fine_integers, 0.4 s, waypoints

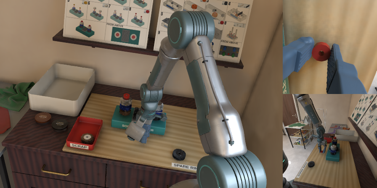R 489 183 41, -4 1 -100, -96 27 4, 27. Camera -409 270 855, 84 -5 -54, 1 -99 11
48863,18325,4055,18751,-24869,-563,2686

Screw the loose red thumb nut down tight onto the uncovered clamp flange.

50875,17217,12470,25309,-17897,-440,38
